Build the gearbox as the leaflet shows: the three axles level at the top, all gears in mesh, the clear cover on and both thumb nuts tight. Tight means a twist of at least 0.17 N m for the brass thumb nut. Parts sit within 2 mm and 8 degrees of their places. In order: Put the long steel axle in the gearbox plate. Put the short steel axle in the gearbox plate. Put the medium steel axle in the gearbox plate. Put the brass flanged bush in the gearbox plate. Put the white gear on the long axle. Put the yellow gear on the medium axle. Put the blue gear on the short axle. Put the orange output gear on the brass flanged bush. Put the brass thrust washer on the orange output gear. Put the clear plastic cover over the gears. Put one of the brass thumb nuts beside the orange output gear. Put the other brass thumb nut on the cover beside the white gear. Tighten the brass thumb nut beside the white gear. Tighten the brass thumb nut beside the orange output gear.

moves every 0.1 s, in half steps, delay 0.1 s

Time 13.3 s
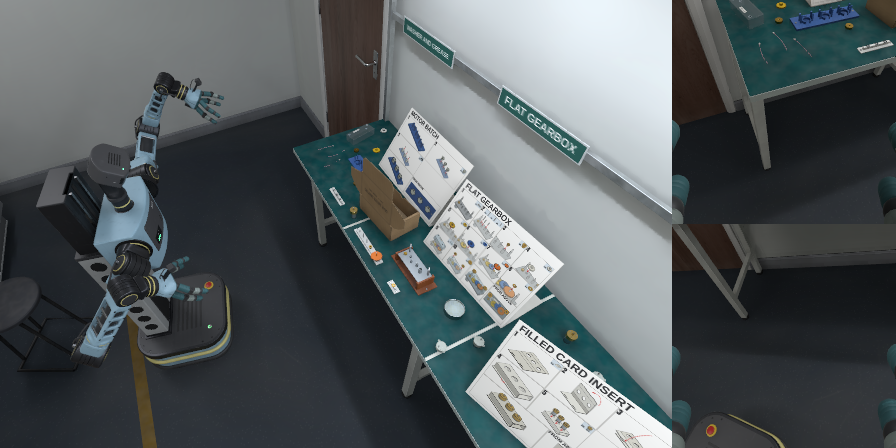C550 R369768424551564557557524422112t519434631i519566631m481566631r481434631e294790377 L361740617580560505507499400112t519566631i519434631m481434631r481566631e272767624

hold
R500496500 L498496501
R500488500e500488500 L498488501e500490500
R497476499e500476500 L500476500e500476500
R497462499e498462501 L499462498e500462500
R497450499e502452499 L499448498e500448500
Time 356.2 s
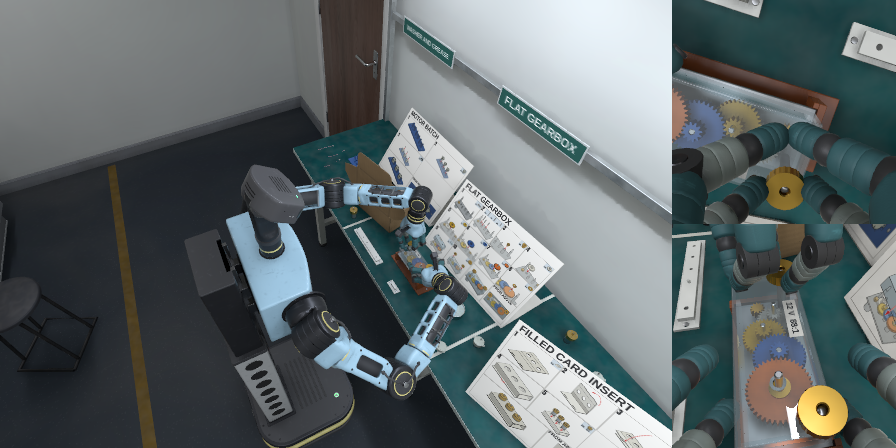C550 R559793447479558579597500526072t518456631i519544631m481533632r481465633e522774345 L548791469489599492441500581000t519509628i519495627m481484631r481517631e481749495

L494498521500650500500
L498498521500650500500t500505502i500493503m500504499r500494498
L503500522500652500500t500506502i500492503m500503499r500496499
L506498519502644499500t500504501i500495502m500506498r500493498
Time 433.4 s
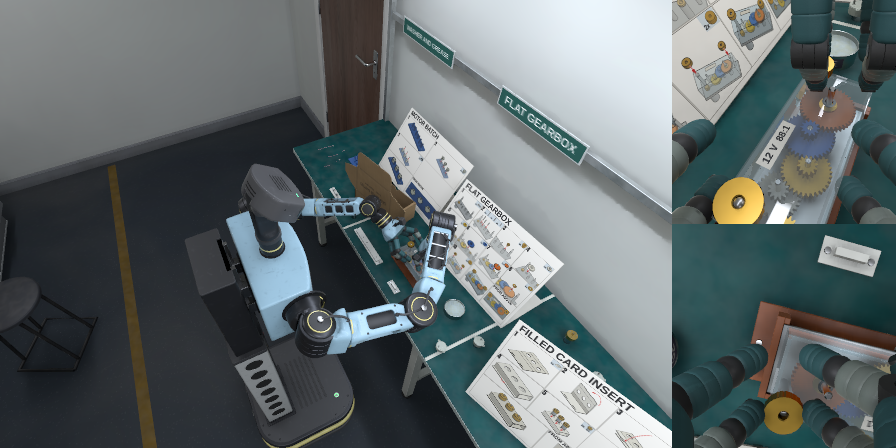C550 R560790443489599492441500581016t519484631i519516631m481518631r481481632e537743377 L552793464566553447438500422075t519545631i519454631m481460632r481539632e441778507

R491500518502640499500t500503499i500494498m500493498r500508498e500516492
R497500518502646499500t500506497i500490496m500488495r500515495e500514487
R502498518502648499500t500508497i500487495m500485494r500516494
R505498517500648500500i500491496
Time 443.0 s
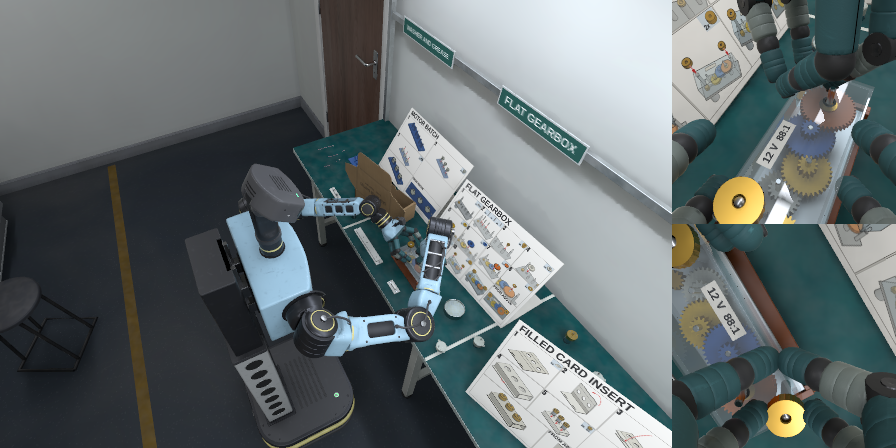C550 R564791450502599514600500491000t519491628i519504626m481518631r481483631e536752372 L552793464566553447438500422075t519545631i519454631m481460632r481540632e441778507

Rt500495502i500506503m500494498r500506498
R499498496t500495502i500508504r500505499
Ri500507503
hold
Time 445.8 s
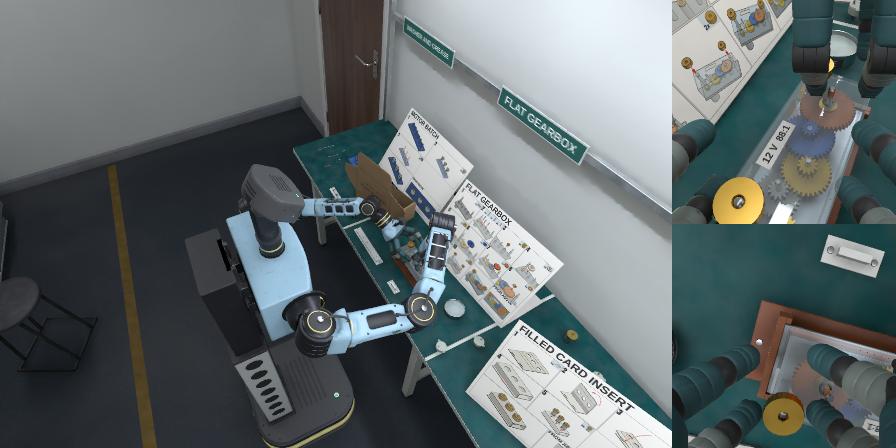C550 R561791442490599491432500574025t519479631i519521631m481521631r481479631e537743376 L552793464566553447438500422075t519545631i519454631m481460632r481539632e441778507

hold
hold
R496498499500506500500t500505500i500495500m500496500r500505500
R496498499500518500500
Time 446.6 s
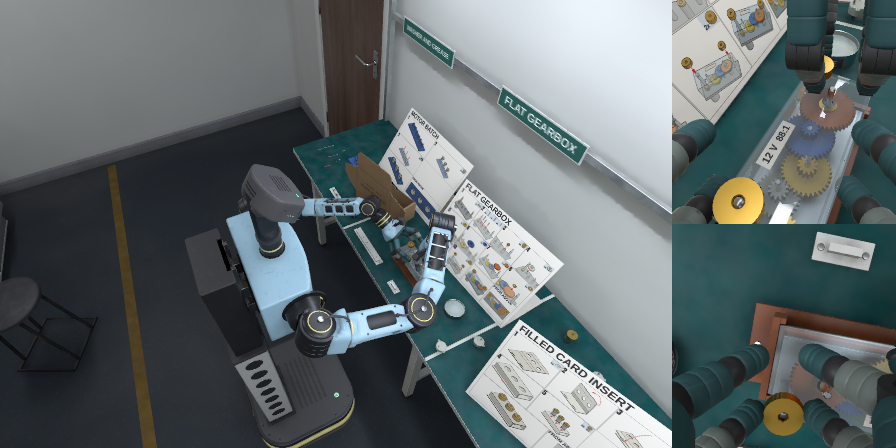C550 R560791443489599493447500585015t519485631i519516631m481518631r481480631e537744376 L552793464566553447438500422075t519545631i519454631m481460632r481539632e441778507

R497500518500646500500t500507497i500488495m500486495r500516495
R501500516502648499500t500506497i500489495m500487495r500515495
R503498516502648499500i500493497m500487495
R509498514502648499500i500497499
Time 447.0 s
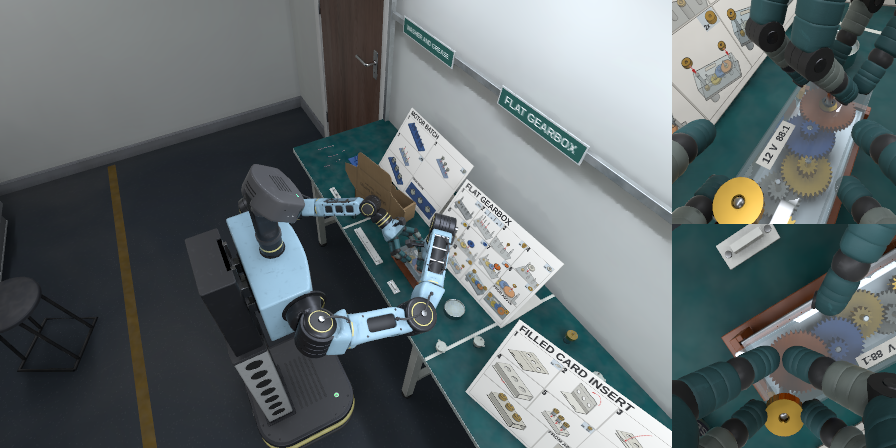C550 R560791446487599502520500598000t519491628i519506627m481517631r481483631e537746375 L552793464566553447438500422075t519545631i519454631m481460632r481539632e441778507

R512498513503648501500t500499501i500502501m500491497r500509497
R516500510503650501500t500495502i500508503m500497499r500503499
R516500505502650499500e496518493
R517500501502642499500t500499500i500501500m500491497r500508497e498512494
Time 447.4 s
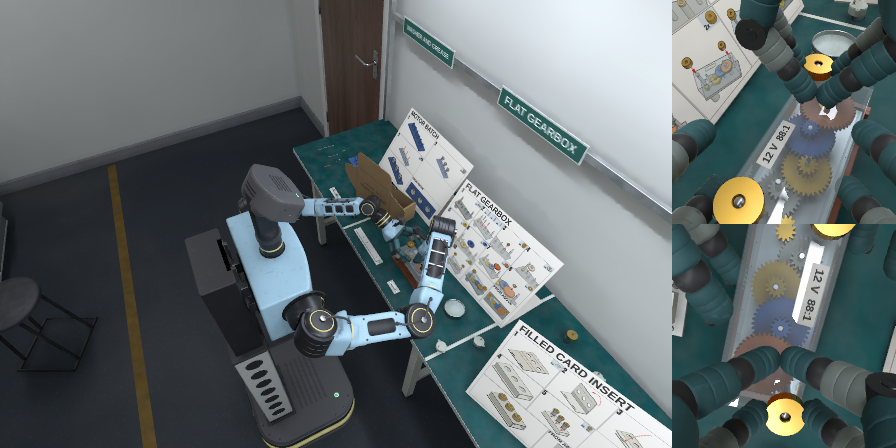C550 R562791449494599512589500546004t519489629i519508629m481518631r481483631e536751373 L552793464566553447438500422075t519545631i519454631m481460632r481539632e441778507

R512500498502604499500t500505498i500493497m500485495r500513495
R508500498502562499500r500513495
hold
hold
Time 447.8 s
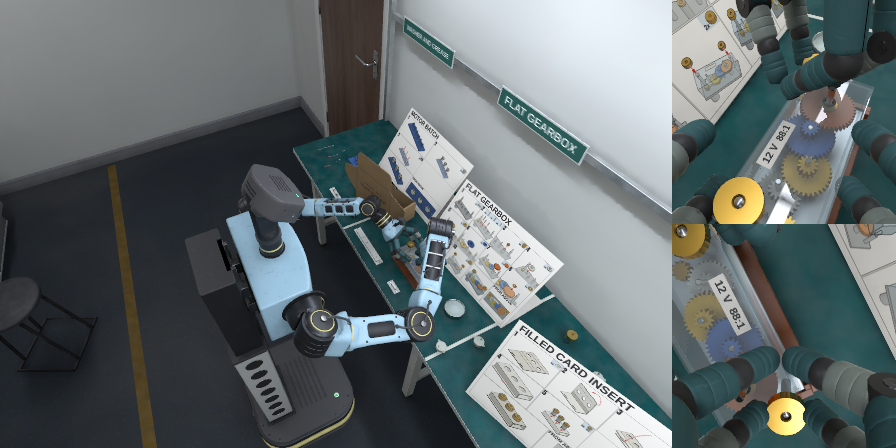C550 R564791450501599514600500495000t519491628i519506627m481518631r481484630e536752372 L552793464566553447438500422075t519545631i519454631m481460632r481539632e441778507

Rt500499501i500501501m500490497r500509497
Rt500495502i500507503m500496499r500502499
Rt500495502
R497498497500494500500t500494502i500508502m500497499r500501500
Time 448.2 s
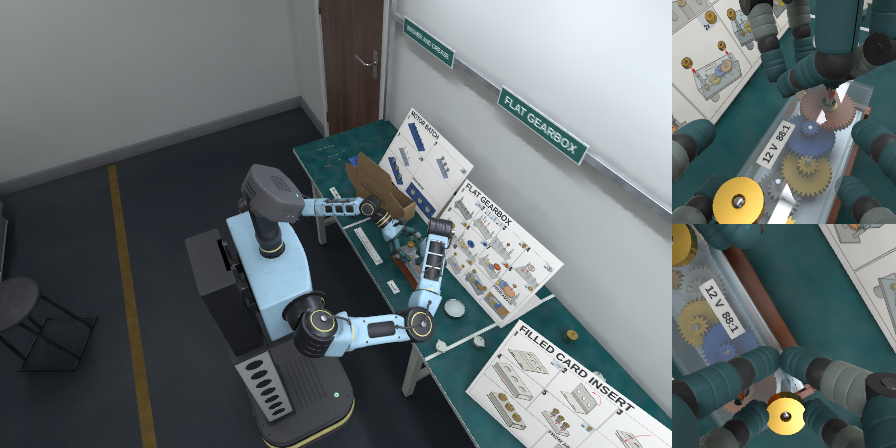C550 R564791450501599514600500491001t519490629i519507628m481518631r481484630e536752372 L552793464566553447438500422075t519545631i519454631m481460632r481539632e441778507

R495498497500482500500t500494501i500509501m500500499r500498500
R489498497500446500500t500493501i500509502m500502500r500496501
R484500495500406500500i500507501m500502500
R481500493500376500500r500497501
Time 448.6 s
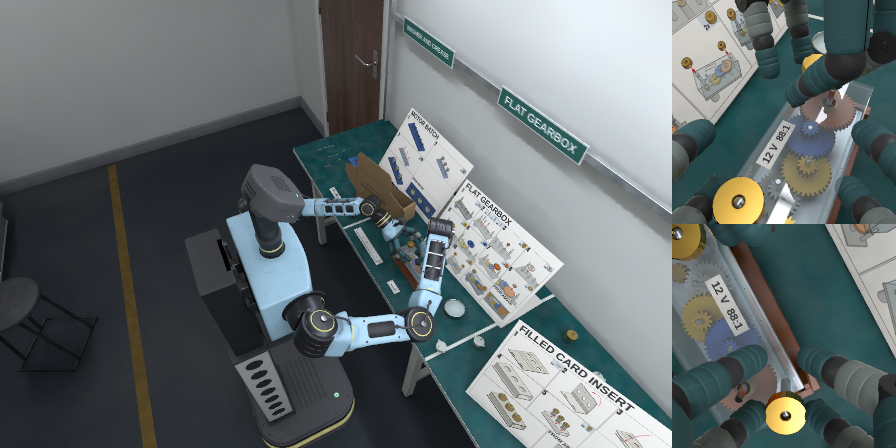C550 R564791450500599514600500500018t519482631i519517630m481520631r481482631e536752372 L552793464566553447438500422075t519545631i519454631m481460632r481539632e441778507

R480500490500360500500m500501500r500497500
R481500487500354500500m500501500
R484500484500352500500
R488498481500352500500r500498501
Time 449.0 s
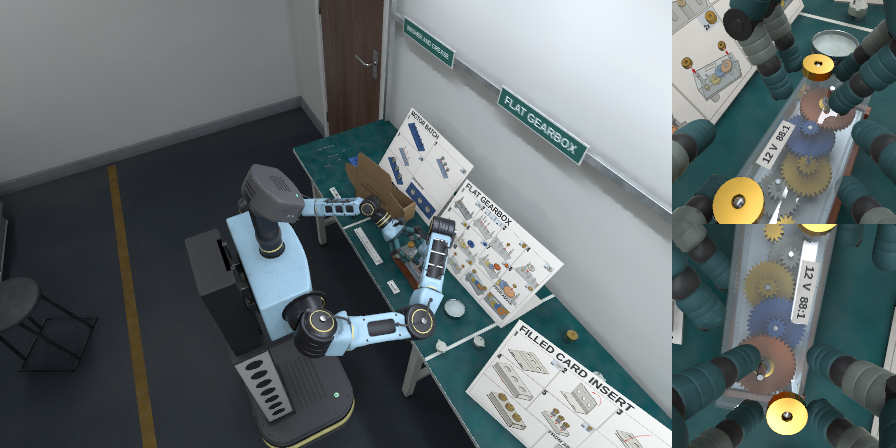C550 R561791449491599510577500564025t519479631i519520631m481521631r481479631e536749373 L552793464566553447438500422075t519545631i519454631m481460632r481539632e441778507

R490498480500352500500m500499500
R493498477500352500500r500500501e505472515
R497498478500352500500r500502500
R503498476498352501500
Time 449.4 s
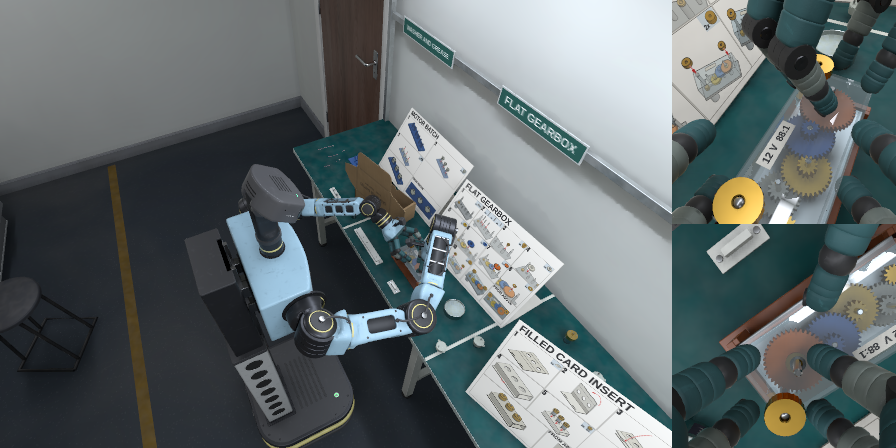C550 R559791446487599501508500600025t519479631i519521631m481521631r481477632e537747375 L552793464566553447438500422075t519545631i519454631m481460632r481539632e441778507

R506498479498358501500
R504498486498396501500
R503498491498438501500m500501500
hold
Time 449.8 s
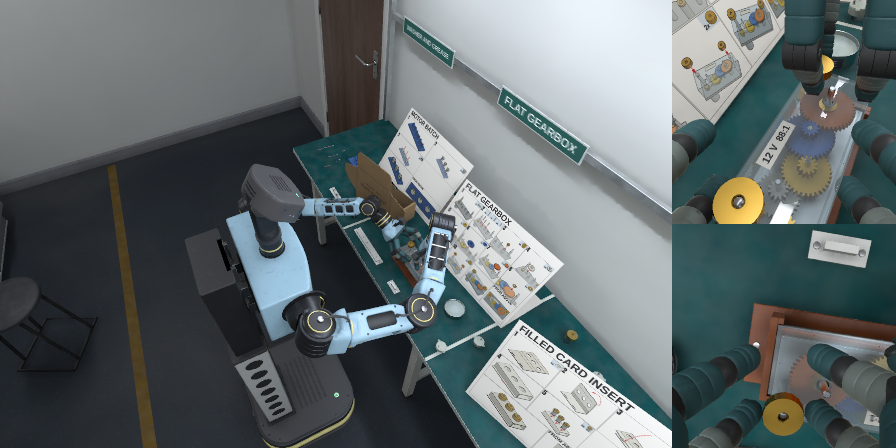C550 R560791443489599492438500579025t519479631i519521631m481520631r481479631e537743376 L552793464566553447438500422075t519545631i519454631m481460632r481539632e441778507

hold
hold
hold
R496500499502506499500t500505500i500495500m500496500r500506499
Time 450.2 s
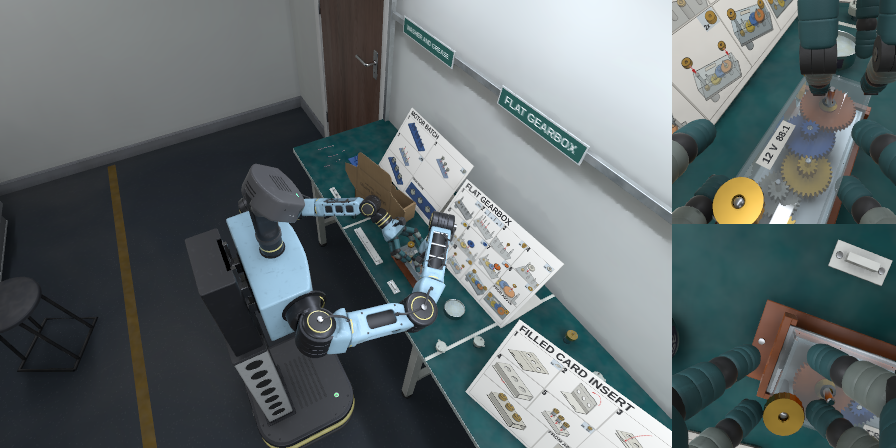C550 R561791442490599490429500571025t519479631i519521631m481521631r481479631e537743377 L552793464566553447438500422075t519545631i519454631m481460632r481539632e441778507

R494500500502518499500r500506500
R493500504502556499500t500505500i500495500m500496500
R490500509500594500500t500504500i500496500m500496500r500500499
R490500514500624500500t500501500i500499500m500499500r500503499
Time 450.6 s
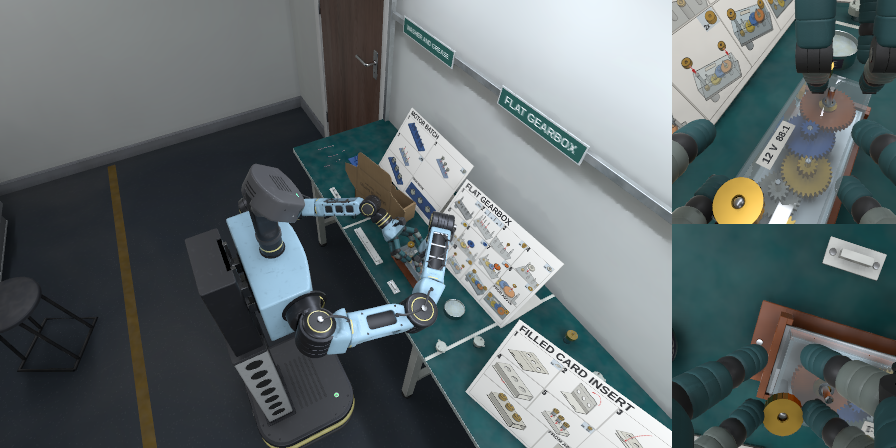C550 R560791442490599491436500577016t519484631i519516631m481518631r481481632e537743376 L552793464566553447438500422075t519545631i519454631m481460632r481539632e441778507

R493500517500640500500t500503498i500495498m500495498r500508497e498514494
R497500518500646500500t500505497i500491496m500490496r500514495
R502500518503648501500t500508497i500487495m500485495r500517494
R503500518503648501500t500506498i500490496m500486495r500516494
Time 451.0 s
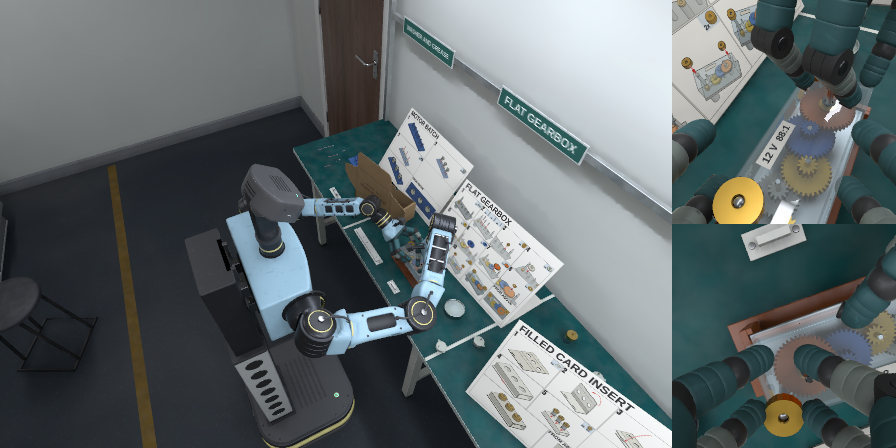C550 R559791445487599500500500600008t519488629i519512630m481518631r481482631e537746375 L552793464566553447438500422075t519545631i519454631m481460632r481539632e441778507

R509500514503648501500m500486495
R511500513502648499500t500499500i500501500m500490496r500511496
R516500510500650500500t500495502i500507503m500496499r500505499
R516500505502650499500i500506502e498514494
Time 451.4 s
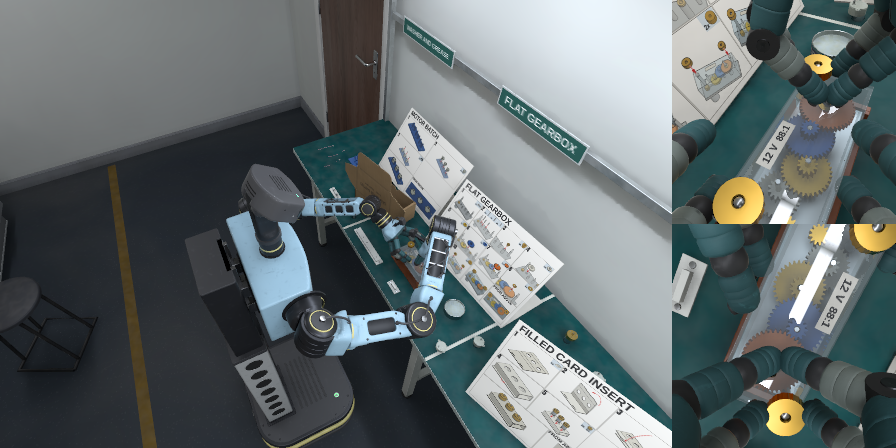C550 R561791449491599510571500570000t519492628i519505627m481518631r481484631e536749373 L552793464566553447438500422075t519545631i519454631m481460632r481539632e441778507

R518500503502642499500t500500501i500501500m500490497r500510497
R513500500502604499500t500505497i500492496m500484494r500515494
R506500498502562499500t500506497
hold
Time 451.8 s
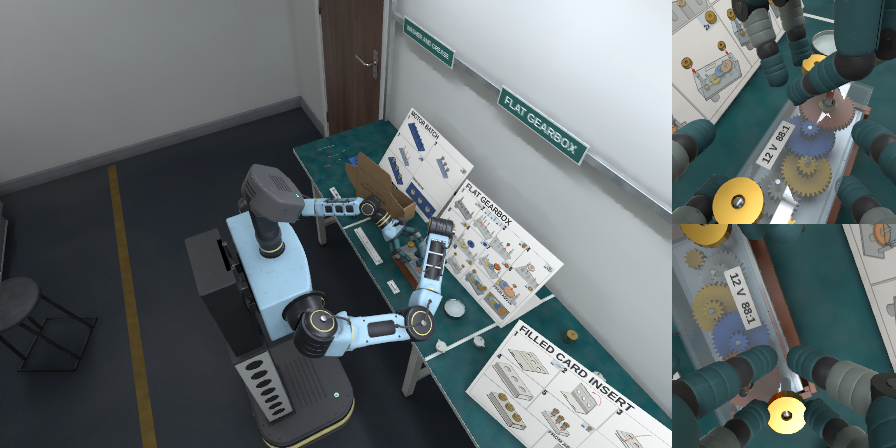C550 R564791450500599513600500503002t519490629i519508628m481518631r481484631e536751372 L552793464566553447438500422075t519545631i519454631m481460632r481539632e441778507

Rt500499501i500501501m500489496r500510497
Rt500495502i500507503m500495498r500504499
hold
Rt500498501i500503501m500492498r500506498
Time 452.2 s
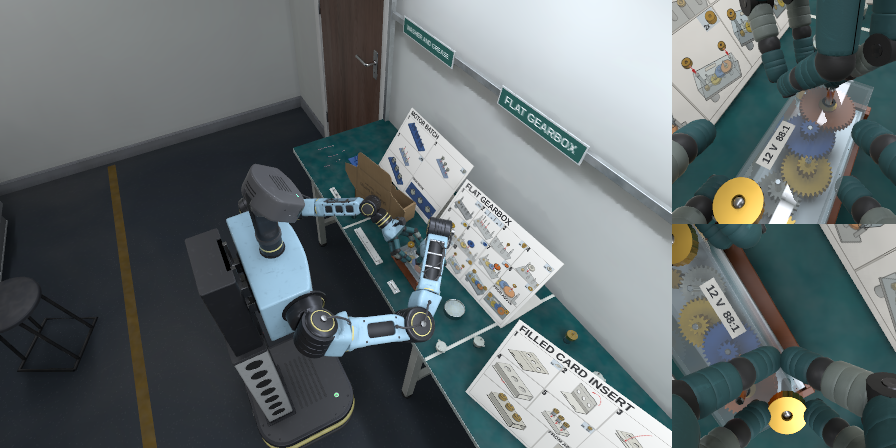C550 R564791450502599514600500491000t519490629i519507628m481519631r481485630e536752372 L552793464566553447438500422075t519545631i519454631m481460632r481539632e441778507

R497500499500494500500t500498501i500503501m500494499r500503499
R495500497500482500500t500494501i500507501m500498499r500498500
R491500497500446500500t500492501i500510502m500501500r500495501
R484500497500406500500t500493501i500509502m500502500r500495501
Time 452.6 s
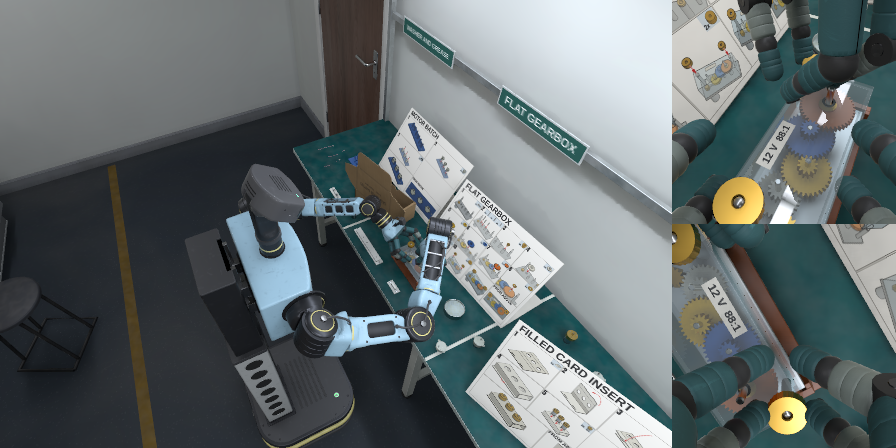C550 R564791450501599514600500494010t519486630i519512629m481519631r481484630e536752372 L552793464566553447438500422075t519545631i519454631m481460632r481539632e441778507

R481500493500374500500r500495501
R480500490500360500500r500495501
R481500485500354500500r500495501
R484500482501352502500
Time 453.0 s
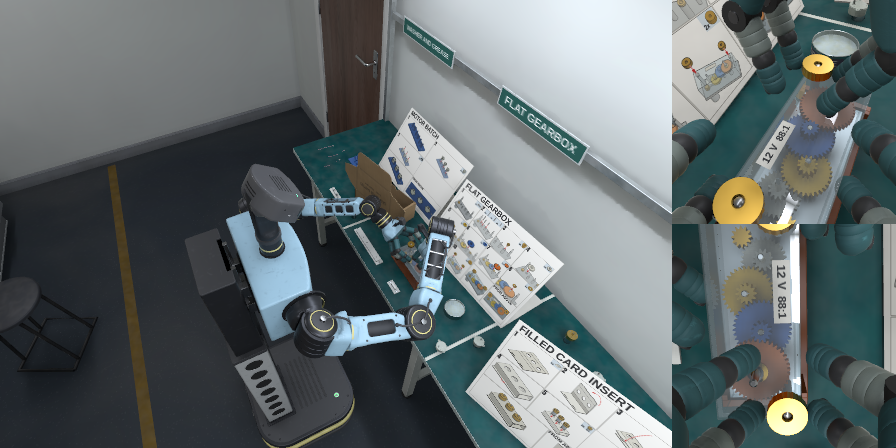C550 R562791449494599512588500548025t519479631i519520631m481522631r481480631e536750373 L552793464566553447438500422075t519545631i519454631m481460632r481539632e441778507

R488500481501352502500
R491498480501352502500e503476516
R495498478500352500500r500499500e504472513
R497498478500352500500m500499500r500502500
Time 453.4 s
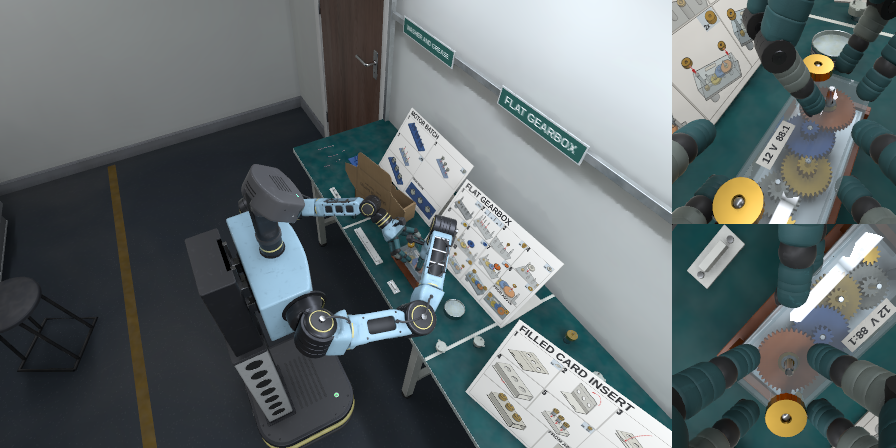C550 R560791446487599502518500598025t519479631i519521631m481523632r481477632e537746375 L552793464566553447437500422075t519545631i519454631m481461632r481540632e441778507

R497498478500350500500
R495502478498356501500
R491506480496392501500m500497500 Lm500509499r500483499
Ri500490498 Lm500507499r500480499
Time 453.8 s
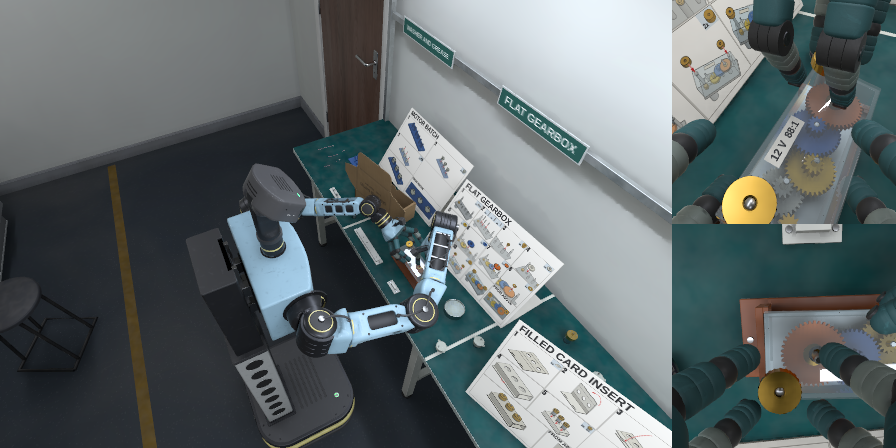C550 R562790445490599496452499588034t519479631i519529633m481521630r481478631e537743376 L551793464566553447437500422075t519545631i519454631m481466631r481543631e441778508

R488512476493470504500i500486497 Lm500505500
R490514476493486504500i500483496m500505504
Ri500481496m500507505
Ri500478495m500509505 Lm501508499
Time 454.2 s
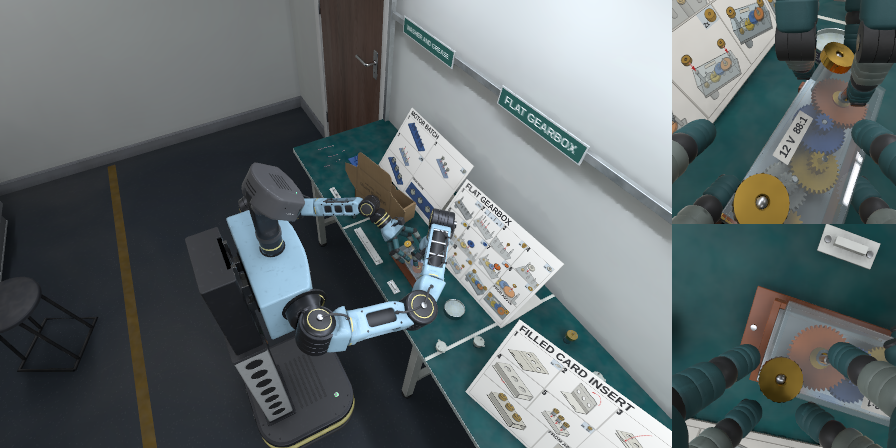C550 R561789445491599493431499572037t519479631i519533633m481514628r481479631e537742377 L551793465566553447438500422075t519545631i519454631m481465632r481545632e441778507

Ri500476494m500512506
Ri500474493m500514506
Ri500472492m500516506
Ri500471491m500518506
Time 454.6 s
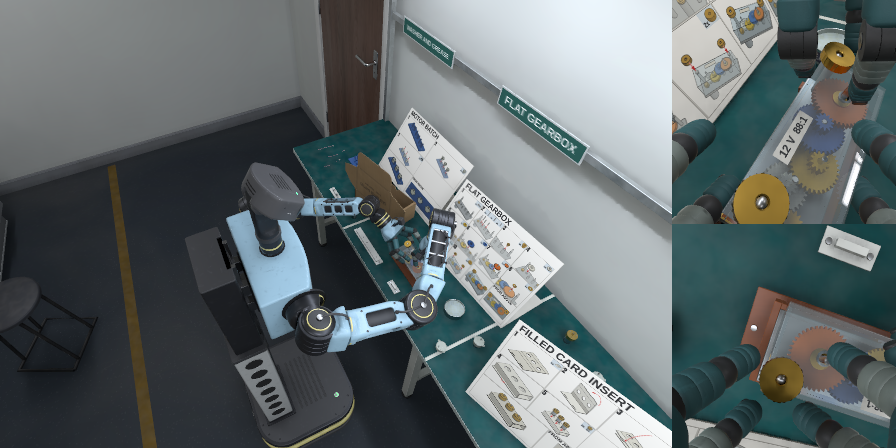C550 R561789445491599493430499572037t519479631i519532633m481513628r481479631e537742377 L551793465566553447438500422075t519545631i519454631m481466632r481545632e441778507

R491514478490502503500i500469490m500519506
R491514480489506504500i500468489m500521507
R494512481489512504500i500466489m500523507
R495514483490516503500i500465488m500525506
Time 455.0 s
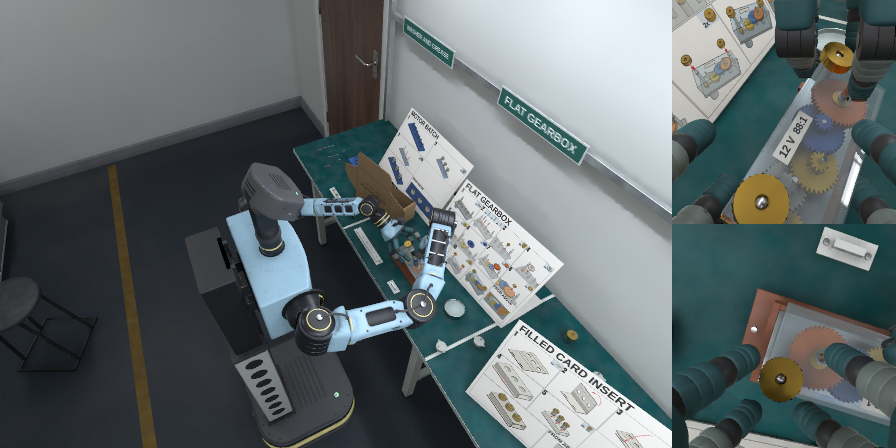C550 R561788445490599492432499574034t519479631i519530632m481513629r481479631e537742377 L551793464566553447438500422075t519545631i519454631m481466632r481545632e441778507

R497514484492520502500i500465488m500526506
R496514487492522502500i500469488m500527505
R496514489494524502500i500468488m500528504
R498514492494524500500m500528503
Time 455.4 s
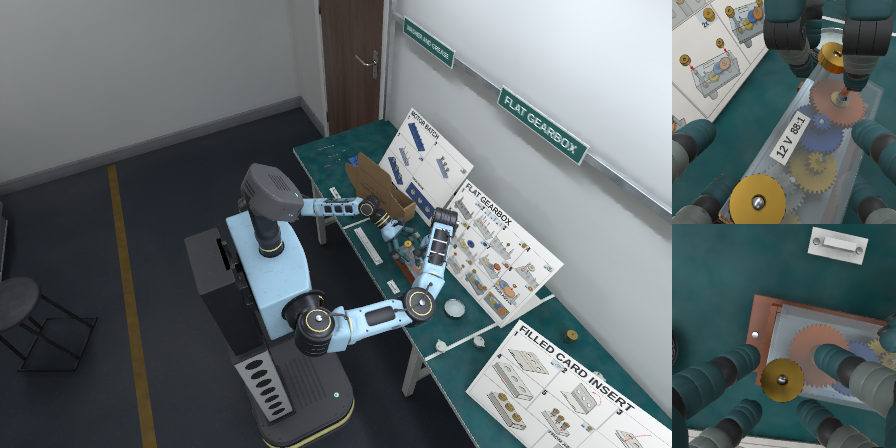C550 R562788445488599491442500581029t519479631i519524631m481515631r481479631e537741379 L551793464566553447438500422075t519545631i519454631m481465632r481544632e441778507

R500512494496524499500i500468488m500529503
R501512496496524499500i500468487m500530502
R501512497496522499500i500468487m500530502
R503510495496520499500i500469487m500528501
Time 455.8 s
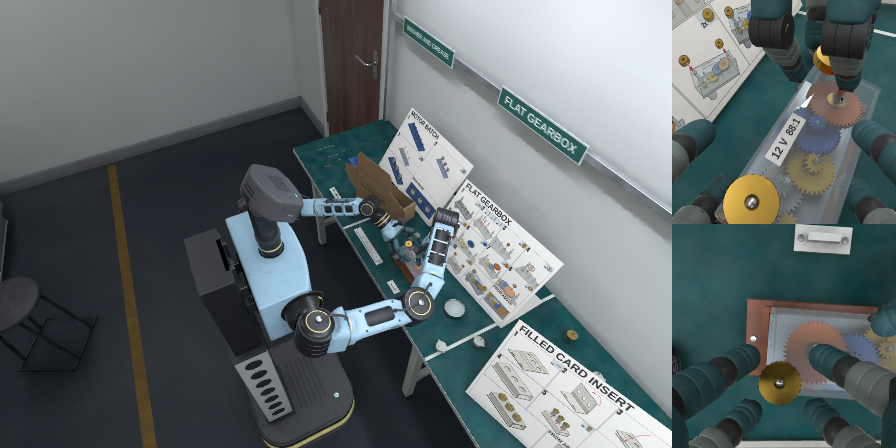C550 R562788445487599492453500589025t519479631i519521631m481522632r481479631e536742380 L551793464566553447437500422075t519545631i519454631m481464632r481542632e441778507

R502506493497516499500m500522500
R501502491497512499500i500473488m500515500
R503496491497508499500m500504500
R503488491i500476490m500486500
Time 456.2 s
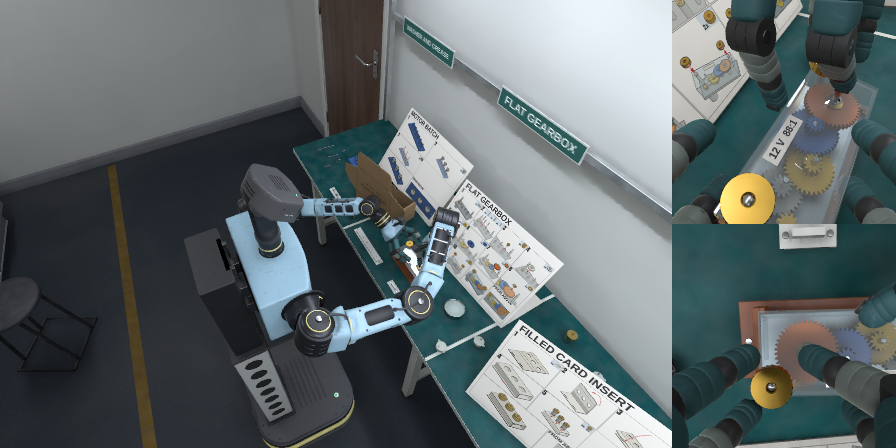C550 R562789446486599493462501592020t519479631i519516630m481544633r481479631e536742381 L551793464566553447437499422075t519545631i519454631m481464632r481542632e441778507

R503480491i500478490m500479499
R501474491m500480498
R500476492i500485493m500487498
Ri500514506 Lm500511499
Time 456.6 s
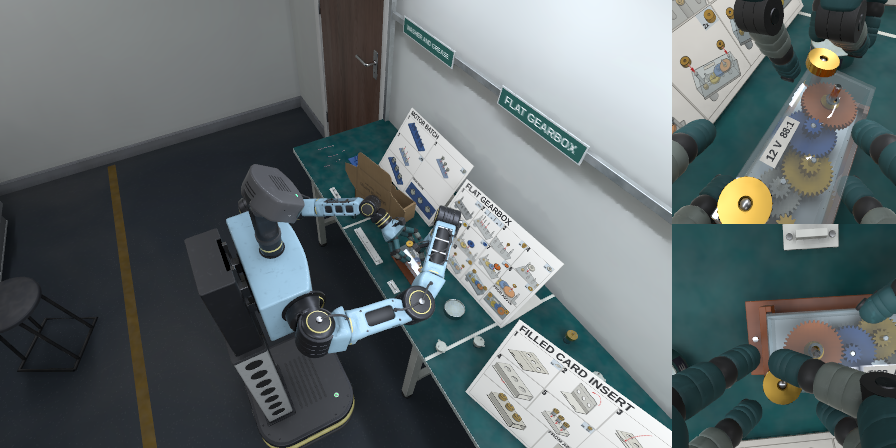C550 R562786445486599492463502593002t519479631i519497623m481526632r481479631e536741381 L551793464566553447438500422075t519545631i519454631m481463632r481540632e441778507

Ri500523509 Lr500484499
Ri500521508
Ri500513504
Ri500506501
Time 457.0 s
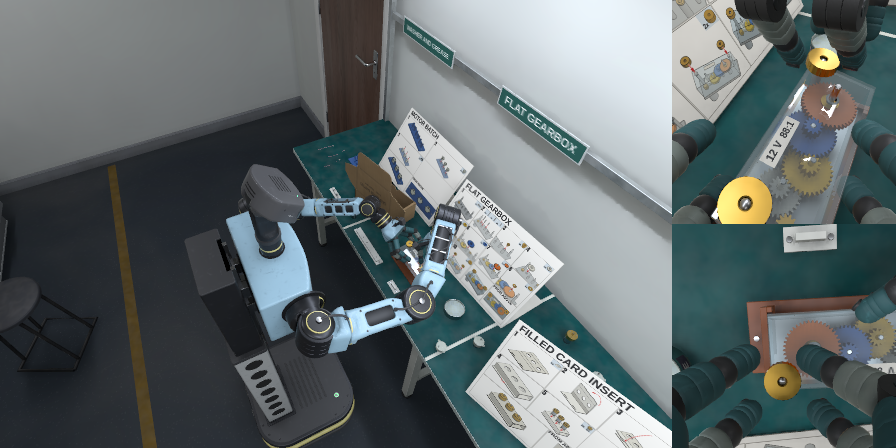C550 R562785445486599492463502593021t519479631i519517631m481522631r481479631e536740381 L551793464566553447438500422075t519545631i519454631m481463632r481540632e441778507

Ri500503500
L499500498
L499502498
L501504497
L501506497
L502508499
R499500498
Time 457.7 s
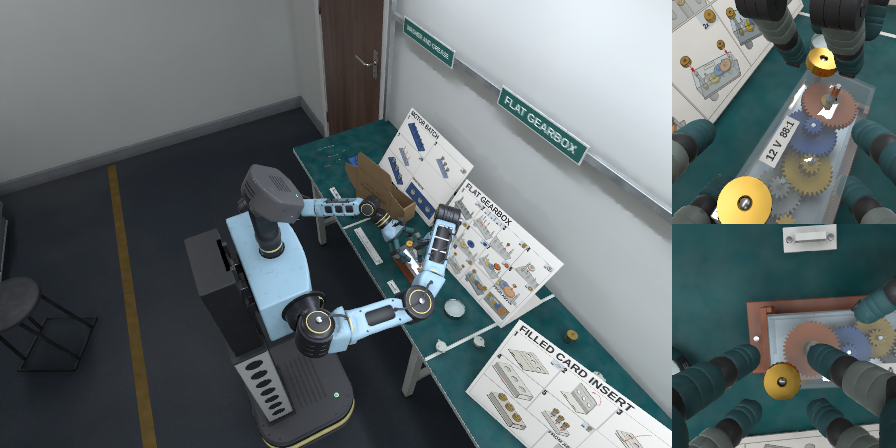C550 R562785445486599492463502593025t519479631i519521631m481521631r481479631e536740381 L551793464566553447438500422075t519545631i519454631m481463632r481540632e441778507

L502510499
hold
hold
L499508498
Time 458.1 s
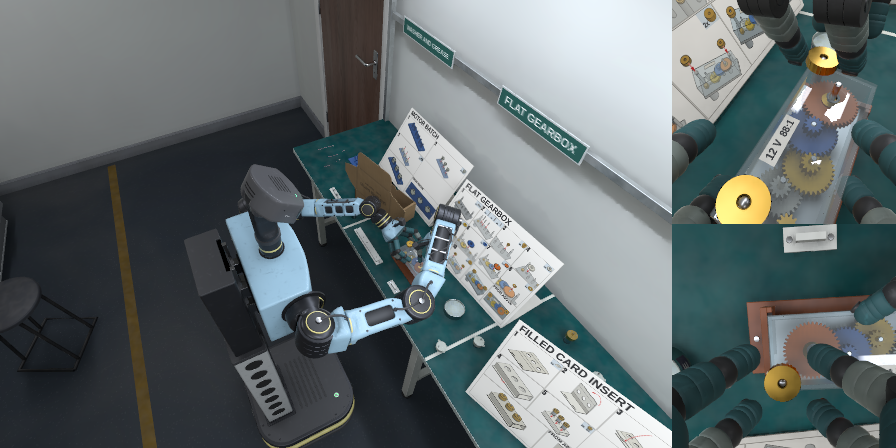C550 R562785445486599492463502593025t519479631i519521631m481521631r481479631e536740381 L552794464566553447437500422075t519545631i519454631m481463632r481540632e441779507

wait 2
L499506498500498500500
L497504497500500500500
L497504497500502500500
L495502497
L494504495500502500500
L494504495500502500500
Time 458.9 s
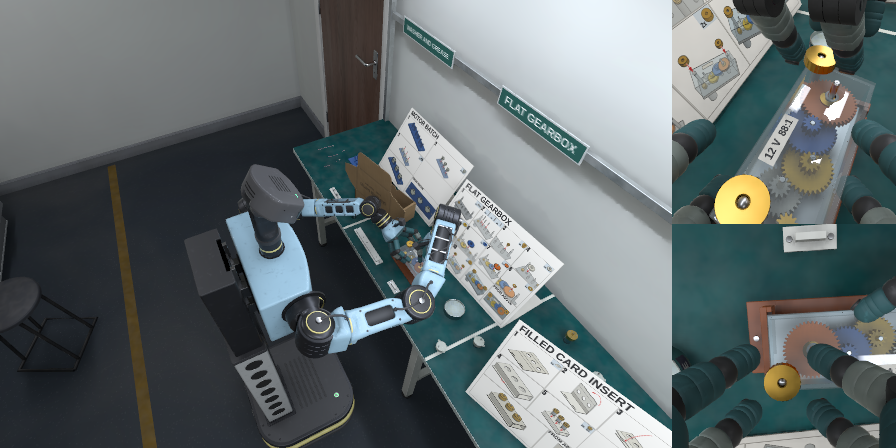C550 R562785445486599492463502593025t519479631i519521631m481521631r481479631e536740381 L552794464566553446436500423075t519545631i519454631m481463632r481540632e441778507

hold
L495506497
hold
hold
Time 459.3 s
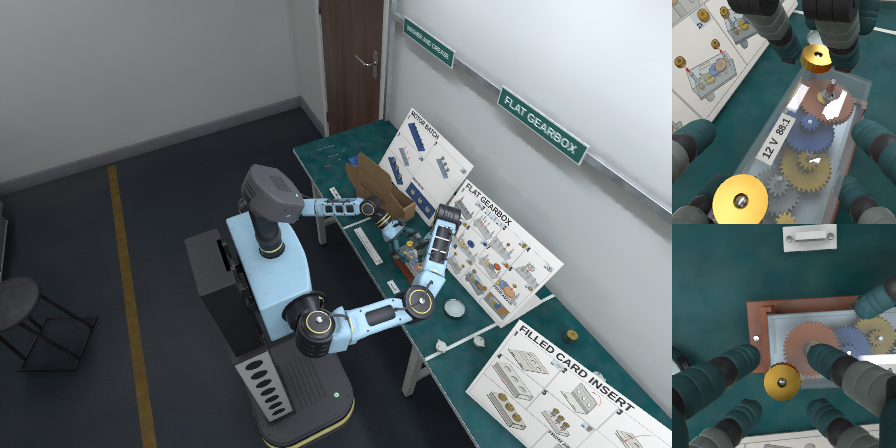C550 R562785445486599492463502593025t519479631i519521631m481521631r481479631e536740381 L551794464565553445435501424075t519545631i519454631m481462631r481538632e441778507

hold
L497504497
L497502497498500501500
L494500495
L494498495498502501500
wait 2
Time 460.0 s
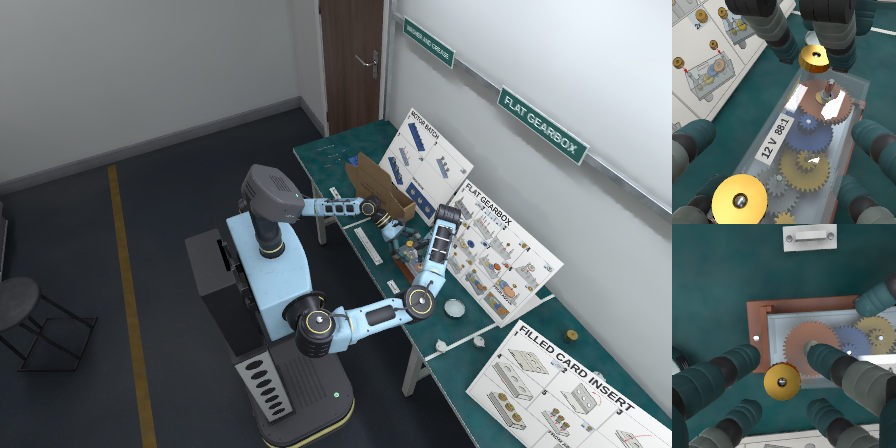C550 R562785445486599492463502593025t519479631i519521631m481521631r481479631e536740381 L551794464564553444434500425075t519545631i519454631m481462631r481538632e441778508

L494500495
L494500495501500502500
hold
hold
hold
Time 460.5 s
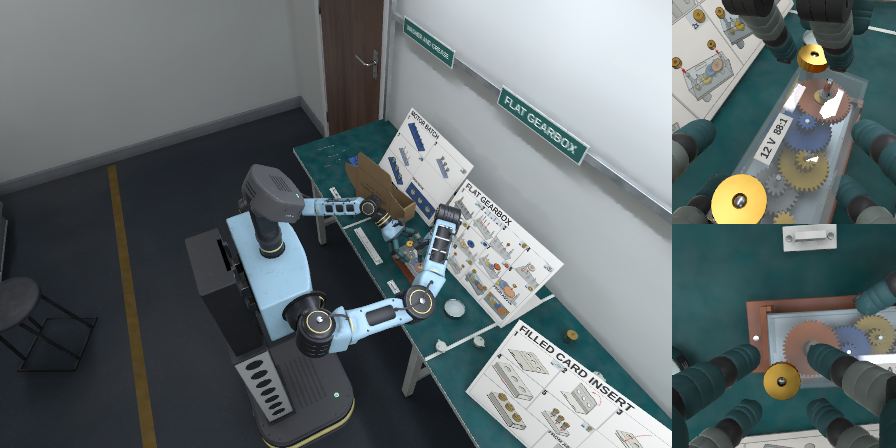C550 R562785445486599492463502593025t519479631i519521631m481521631r481479631e536740381 L551794464564553444434500425075t519545631i519454631m481461632r481537632e441778508

R491502492504494499500
R484506488506490498500e506508471
R481508485506490498500
R481508487
R487512492502496499500
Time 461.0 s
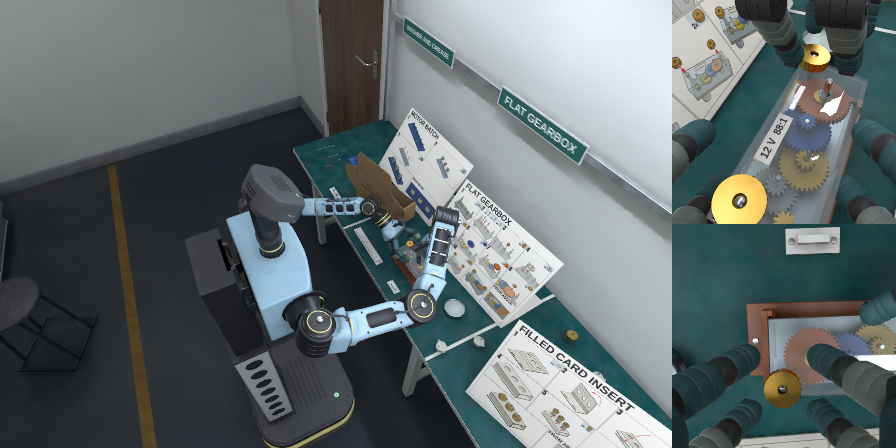C550 R561786444487599494459501591025t519479631i519521631m481521631r481479631e537741378 L551794464564553444434500425075t519545631i519454631m481461632r481537632e441778508

R492514494
R497516497
R497514497
R497510499
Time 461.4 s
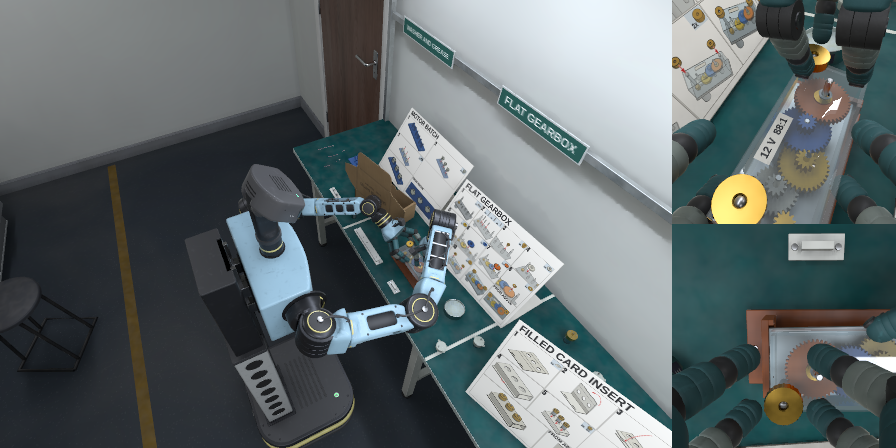C550 R560788443488599494458500591025t519479631i519521631m481521631r481479631e537743376 L551794464564553444434500425075t519545631i519454631m481461632r481537632e441778508

hold
hold
hold
R497500497t500505500i500495500m500494500r500506500
R496500495
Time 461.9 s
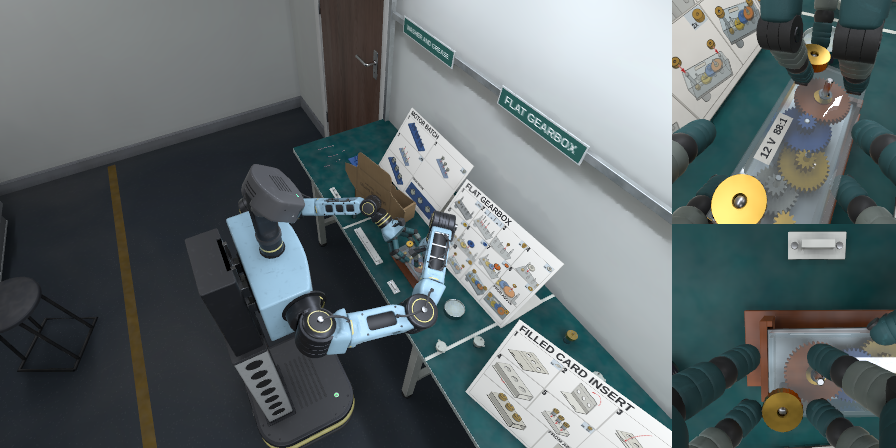C550 R559789443488599494458500591025t519479631i519521631m481521631r481479631e537743376 L551794464564553444434500425075t519545631i519454631m481461632r481537632e441778508

Rt500505500i500495500m500494500r500506500
Rt500501500i500499500m500498499r500503499
Rt500503498i500495498m500492497r500508497
Rt500506497i500490496m500487495r500513495
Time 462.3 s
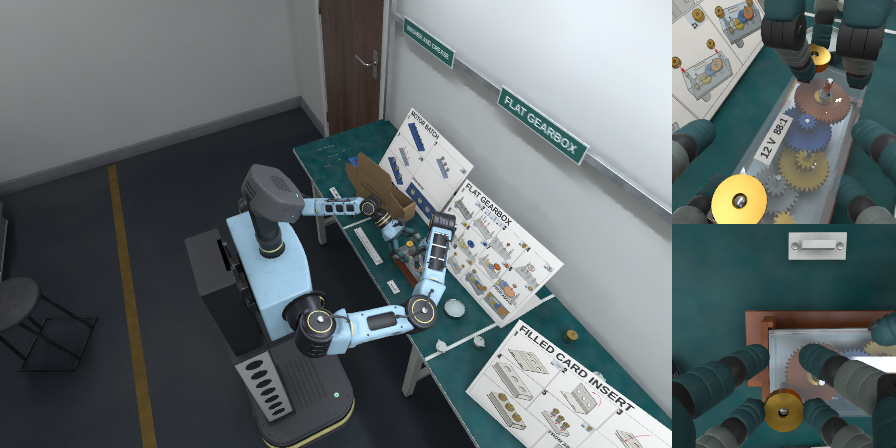C550 R559789443488599494458500591015t519485631i519516631m481518631r481482632e537743375 L551794464564553444434500425075t519545631i519454631m481461632r481537632e441778508

Rt500508497i500487495m500484494r500517494
Rt500506498r500516494
Ri500495498
hold
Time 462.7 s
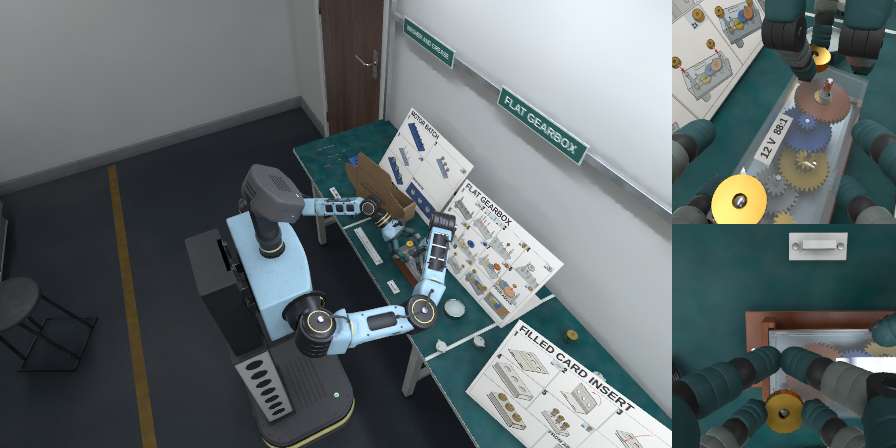C550 R559789443488599494458500591000t519491628i519505627m481518631r481483631e537744375 L551794464564553444434500425075t519545631i519454631m481461632r481537632e441778508

Rt500498501i500503501m500490497r500510496 Lm500491500r500509500
Rt500495502i500508503m500495499r500505498 Lm500486499r500515499
Rt500496501i500505502m500492498r500508497 Lm500484498r500516498
Rt500501499i500498499m500487495r500513495 Lm500485498r500513499
Rt500505498i500493497m500484494r500516494 Lm500496500r500504500
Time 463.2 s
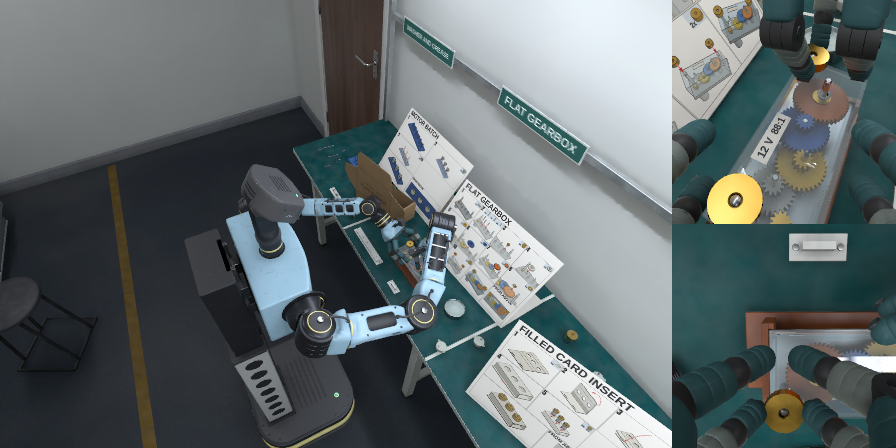C550 R559789443488599494458500591007t519488630i519510629m481518631r481482631e537744375 L551794463564553444434500425075t519545631i519454631m481448631r481550631e441778508

Lm500502501r500499500
Lm500506501
Ri500498499
Rt500498501i500502501m500489496r500512496
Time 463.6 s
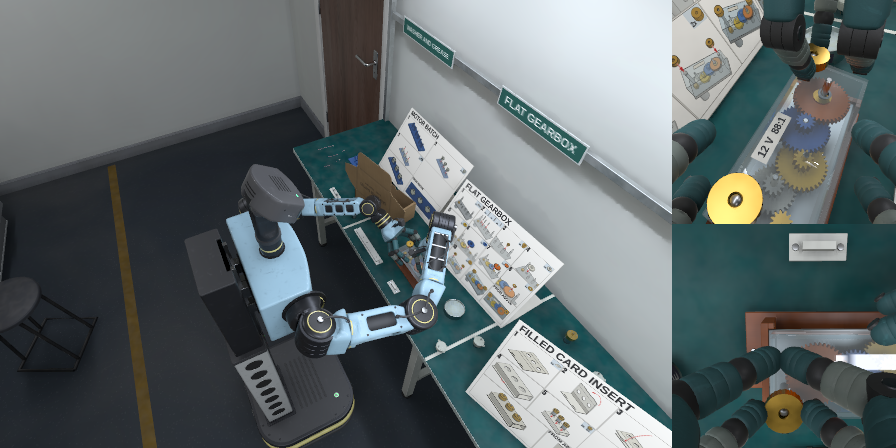C550 R559789443488599494458500591000t519492628i519505627m481517631r481483631e537744375 L551794464564553444434500425075t519545631i519454631m481448631r481551631e441778508

Rt500494502i500508503m500495498r500505498
Rt500496502i500505502m500493498r500508498
Rt500501499i500499499m500487495r500513495
Rt500505498i500493497m500484494r500516494
hold
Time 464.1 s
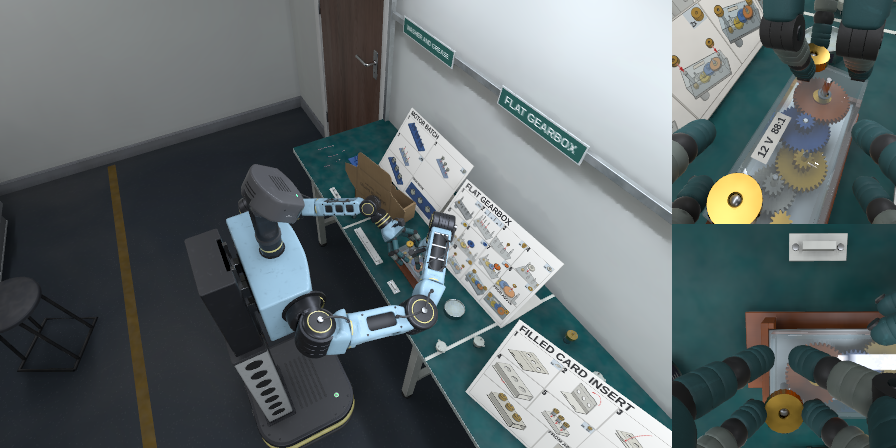C550 R559789443488599494458500591006t519488630i519510629m481518631r481482631e537744375 L551794464564553444434500425075t519545631i519454631m481449631r481550631e441778508

hold
Ri500498499
R497498497
Rt500495502i500507503m500494498r500506498 L499498498500498500500
